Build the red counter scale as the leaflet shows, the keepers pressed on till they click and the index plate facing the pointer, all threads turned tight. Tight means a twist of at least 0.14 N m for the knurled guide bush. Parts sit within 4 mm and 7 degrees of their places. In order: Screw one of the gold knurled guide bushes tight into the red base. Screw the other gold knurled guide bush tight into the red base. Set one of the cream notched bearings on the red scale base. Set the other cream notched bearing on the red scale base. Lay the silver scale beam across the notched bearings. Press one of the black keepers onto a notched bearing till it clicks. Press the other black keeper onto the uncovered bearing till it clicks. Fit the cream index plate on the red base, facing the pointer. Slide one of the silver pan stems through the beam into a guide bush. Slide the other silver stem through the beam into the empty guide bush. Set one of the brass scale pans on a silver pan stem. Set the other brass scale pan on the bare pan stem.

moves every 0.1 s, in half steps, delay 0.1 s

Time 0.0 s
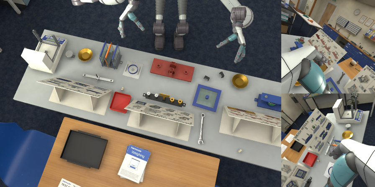C569 R467899503533561428410544496119t521486652i530630654m506630655e377896574 L615916469435546440431497572119t521513652i530370654m506370654e670984578

hold
Li499500500m500502500
Li497500500m500524498
Li494500500m500554482
Li493500499m502566454
Lm503548449
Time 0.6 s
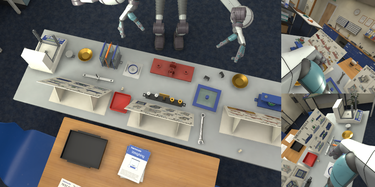C569 R467899503533561428410544496119t521486652i530630654m506630655e377896574 L615916469435546440431497572102t521514652i525371653m505411645e670984578

Lm502521463
hold
Lm500502492
Lm500500494
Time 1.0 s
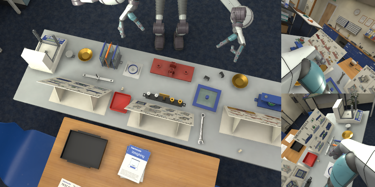C569 R467899503533561428410544496119t521486652i530630654m506630655e377896574 L615916469435546440431497572083t521514652i522375654m508445598e670984578

Ri499500500m500498500
Ri497500500m500476498
Ri494500500m501446482
Ri493500499m502433454
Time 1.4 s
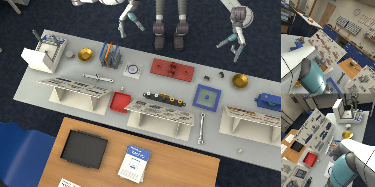C569 R467899503533561428410544496115t521486652i528629654m506615654e377896574 L615916469435546440431497572083t521514652i522375654m508445593e670984578

Rm502452448
Rm502479463
hold
Rm501498492
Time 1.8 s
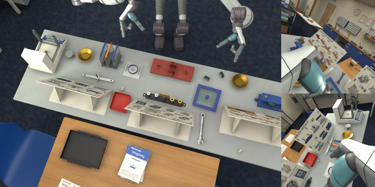C569 R467899503533561428410544496084t521486652i522626654m508555600e377896574 L615916469435546440431497572083t521514652i522375654m508445593e670984578

Rm500500494
R500496500 L500496500
R500484500e505504489 L500484500e492492497
R500472503e505494489 L500470500e486480495
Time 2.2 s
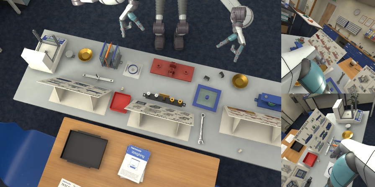C569 R467899503533561428410544496083t521486652i522625654m508555593e377896574 L614915469435546440431497572083t521514652i522375654m508445593e670984577

R500462503e504474498 L499460502e485470497
R502452501e503460502 L500452503500500500500e487464494
R500442500e506454499 L500442503e490456486
R500446500e504456501 L500446500e492456487
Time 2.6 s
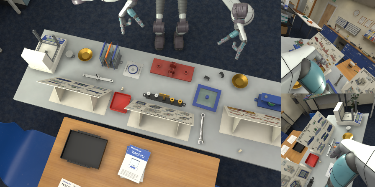C569 R467889503533561428410544496083t521486652i522625654m508555593e378891573 L615905470435546439431497572083t521514652i522375654m508445593e667977576

R500454500e502460504 L498454499e492460494
R500456500497500500500e502460504 L500456500e492462497
R500456500e502460504 L500456500e492462497
R500458500500500500500e502460504 L500458500e491464499
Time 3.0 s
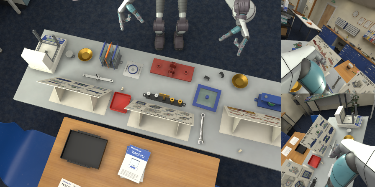C569 R467878503533560427410543496083t521486652i522625654m508555593e379882573 L615894470435546439431497572083t521514652i522375654m508445593e666968574

R500458500e502460504 L500458500e491464499
R500458500e502460504 L501458498e491464499
R500458500e503460502 L501458498e491462499
R500460500e502462504 L500460500e489464502
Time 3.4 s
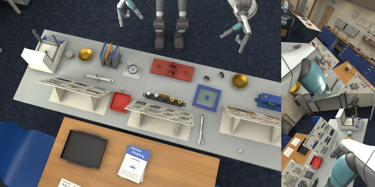C569 R467868503533561427410543496083t521486652i522625654m508555593e379873574 L615885469435546439431497572083t521514652i522375654m508445593e664960573

R501464498e501462506 L500464500e485468504
R500472497e500464507 L500474500e483472510
R500486497e500478507 L498486499e484484508
L498500499e489498502
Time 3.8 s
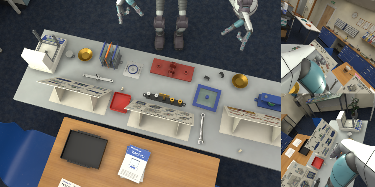C569 R467861503533561427410543496083t521486652i522625654m508555593e379865575 L615878469435546439431497572083t521514652i522375654m508445593e661952574

R500502500 Le494504498
L501498498
R500496500500500500500
hold
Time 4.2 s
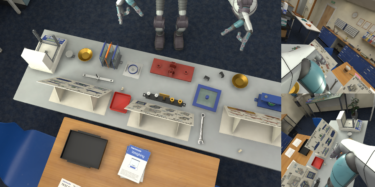C569 R467862503533561428410543496083t521486652i522625654m508555593e379864575 L614878469435546439431497572083t521514652i522375654m508445593e659952574

L498500499501500498500t500498501i499503501
L489510492503500495500t500495501i499506500
L478522482506502495500t500491501i500509500
L465536470510502490500t500489501i500509499
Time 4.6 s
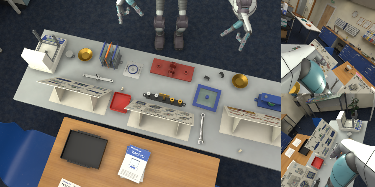C569 R467862503533561428410543496083t521486652i522625654m508555593e379864575 L613880468436548440431497572078t521511652i521381656m508445593e659952574

L455550460513504485500t500488501
L446558454516504482500t500493499i500505499
L442564451517504480500t500496498i500507500
L438566449517504480500t500495499i500510500
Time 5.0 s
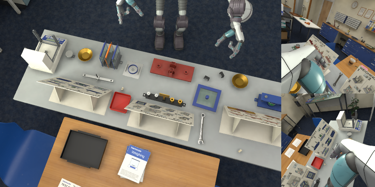C569 R467862503533561428410543496083t521486652i522625654m508555593e379864575 L603892459441561448433498574060t522498654i521390654m508445593e657950569

L438566449517504480500t500492500i500511500
L437566450517504480500t500490500i500511500
L437566450517504480500t500489500i501511500
L437566448517506480500t500489500i500505500
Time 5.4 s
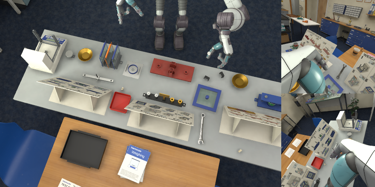C569 R467862503532561428410543496083t521486652i522625654m508555593e379864575 L589907449450576459435498576044t522489653i522403655m508445593e651947559

L437566448517504480500t500489500i500504500
L438566449515504479500t500498500i500504500e458482453
L438568449515504479500t500502500i499500500e455482453
L438568449515504479500t499500500i500501500e446482454
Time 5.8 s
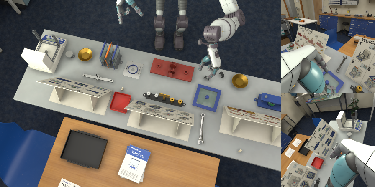C569 R467862503532561428410543496083t521486652i522625654m508555593e379864575 L576923438462588471437499578032t522479653i522409655m508445593e641944549

R500500500 L436568449515504479500t500495500e439482454
L436566449514504480500e436480455
L436568449514504480500t501493499i501507499m500500499
L437568448515506479500t500501500i499500500m501500500
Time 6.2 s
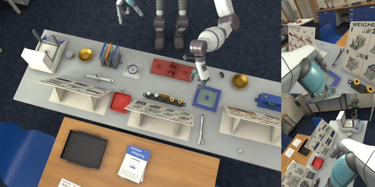C569 R467862503532561428410543496083t521486652i522625654m508555593e379864575 L562938427475595483440499580029t522476653i522409655m508445593e629940538

L435568446515506479500t499500500
L435568446512504479500t499501501i499497501m500500501
L437566450512504479500i500499500
L444562458510504483500
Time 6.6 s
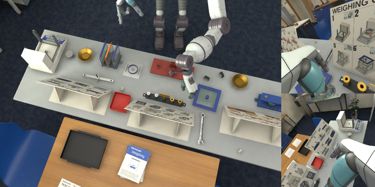C569 R467862503532561428410543496083t521486652i522625654m508555593e379864575 L549954416491599495443499582028t521476653i522409655m509446593e611934529

L457552467508502486500e437474478
L478542482503502492500
L493530493
L500516500
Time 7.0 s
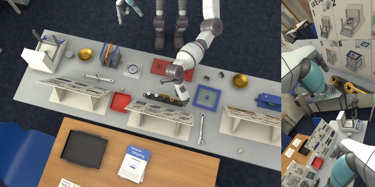C569 R466862503533561428410543496083t521486652i522625654m508555593e379864575 L542964410500600501444500583028t521475654i522409655m509446593e597928524

L500504500
hold
hold
L497512498t500497499i500502500
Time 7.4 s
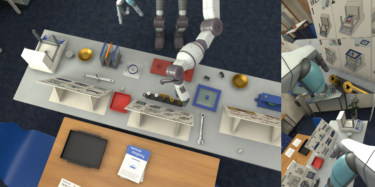C569 R467862503533561428410543496083t521486652i522625654m508555593e379864575 L542965410500600500445500583028t521475654i522409655m509446593e597929524

L493526495t500496499
L494532498t501491498i501508499m500500497
L496528499t500499500i500502500m500501500
L500518500t500497500i500505500m500500499
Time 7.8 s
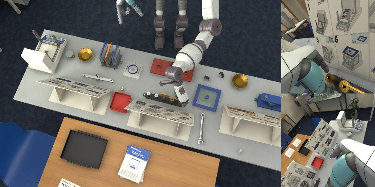C569 R467862503533561428410543496083t521486652i522625654m508555593e379864575 L541971410500600500444500583019t522469652i523413654m509446591e595931525

L500506500t500503501i500498501m500500502
Li500498500
hold
Lt500499500i500503500
Lt500495500i501507500
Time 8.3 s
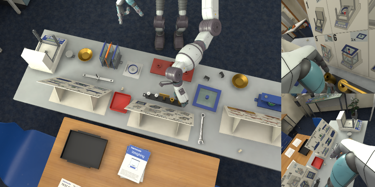C569 R467862503533561428410543496083t521486652i522625654m508555593e379864575 L541972410500600500444500583022t522472653i523412655m509446593e595931525

Lt500491500i501510500
Lt500489500i501510500
Lt500496500i500504500
Li500503499
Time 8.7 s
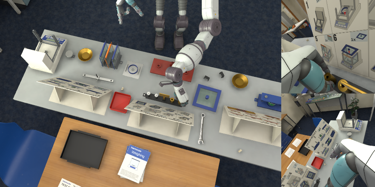C569 R467862503533561428410543496083t521486652i522625654m508555593e379864575 L541972410500600500444500583010t522464654i523421655m509446593e595931525

Lt500493497i501509497m500500497
Lt501485495i502516495m500501496
Lt502482495i503517495
Li503518494m500500496
Lm500500496
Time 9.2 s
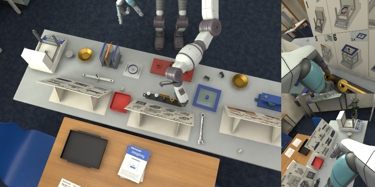C569 R467862503533561428410543496083t521486652i522625654m508555593e379864575 L541972410500600500444500583008t522463653i523422654m509446590e595931525

Lm500500496
Li503517495m500500496
L500496500
L499482502m500500496
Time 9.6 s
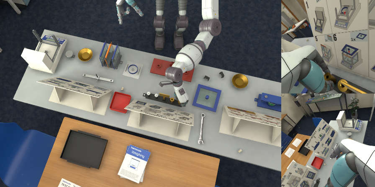C569 R467862503533561428410543496083t521486652i522625654m508555593e379864575 L541972410500600500444500583008t522463653i524422654m509446585e595931525

L501466508
L507464535500502500500m500500497
L517470566500506500500e558526522
L524478591501508498500m500499498e576538535
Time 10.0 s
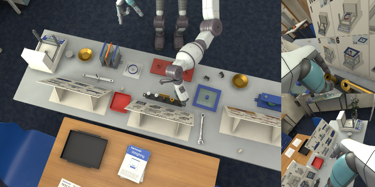C569 R467862502533561428410544496083t521486652i522625654m508555593e379864575 L541967413500600500445500583008t522463653i524422655m509446581e598932526

L526480605501510498500e580542542
L526486612503510500500e577544547
L526484612503510500500e574536548
L526486612504510501500e568530549
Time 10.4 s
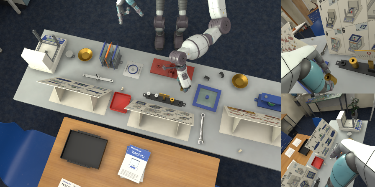C569 R467862503533561428410544496083t521486652i522625654m508555593e379864575 L547962435500600499451501587009t522463653i524422655m509445579e615941535

L527486610504510501500e564526548
L526486602503508500500e557522543
L521492588503508500500e548518536
L512508555
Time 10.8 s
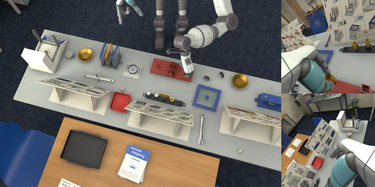C569 R467862503533561428410544496083t521486652i522625654m508555593e379864576 L552959458500600499457501590009t522463653i524422655m509445579e629947546

L507522525
L501518506
L500506500
hold
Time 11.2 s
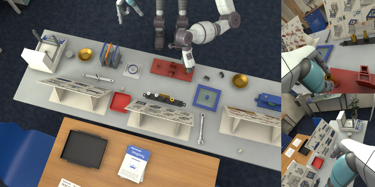C569 R467862503533561428410544496083t521486652i522625654m508555593e379864575 L554962466500600500459500591009t521463653i524422655m509445579e634950550

hold
L502504501500500497500
L502510501499500494500
L500512500500500493500
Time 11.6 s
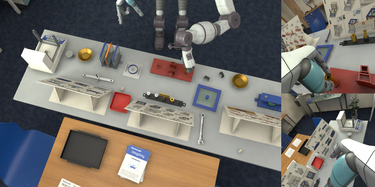C569 R467862503533561428410543496083t521486652i522625654m508555593e379864575 L554962466500600500459500591009t521463653i524422655m509445579e634950550

L500510500499500494500t503483495m500499499
hold
L500502500
L500502500
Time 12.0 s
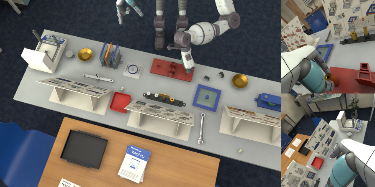C569 R467862503533561428410543496083t521486652i522625654m508555593e379864575 L555965466504600499459502591009t522463653i524422655m509444578e633950550

hold
hold
L500500503
L502500501
hold
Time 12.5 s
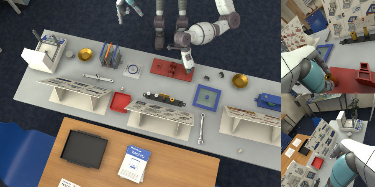C569 R467862503533561428410543496083t521486652i522625654m508555593e379864575 L555965466504600499459503591009t522463653i524422655m509444578e633950550

hold
L500500500
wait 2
L500500500500520500500
L500502500500542500500
L502502501500566500500e575472519
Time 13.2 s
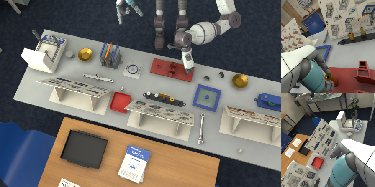C569 R467862503533561428410544496083t521486652i522625654m508555593e379864575 L555965466505600499469503595009t522463653i524422655m509444578e635950551

L502502501502584501500
L502502501502592504500
L503500500502590504500e579452520
L503500500500574503500
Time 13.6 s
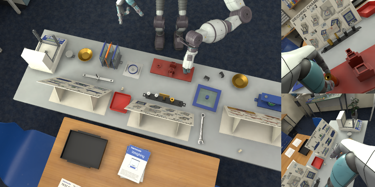C569 R467862503533561428410544496083t521486652i522625654m508555593e379864575 L555965466504600496529502596009t523463653i524422655m509444578e651943555

L503500500500552503500
L500500500502528504500
L500500500
L500500500500502503500
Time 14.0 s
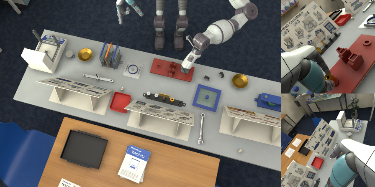C569 R467862503533561428410544496083t521486652i522625654m508555593e379864575 L555965466502600496558502581009t523463653i524422655m509444578e660936556

hold
hold
L493498490t501487497i501513496
L487496481t500496499i500505499
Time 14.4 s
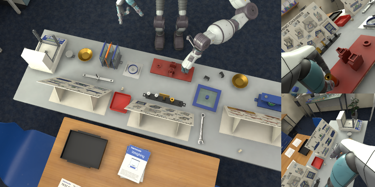C569 R467862503533561428410543496083t521486652i522625654m508555593e379864575 L554965466501600496559503581009t523463653i524423655m509444578e660936556

L494496474t500498499i500498500
L504498466t500496499i500495501
L502498462i500494501
L493500465t500490498
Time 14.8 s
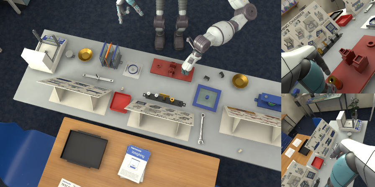C569 R467861503533561428410543496083t521486652i522625654m508555593e379864575 L555965461501600496559502581022t523476654i524422654m509444578e658936554

L480500473t503491498i500496500
L470498484t505491498
L465498497t506493499
L467502511t507496500e484502491
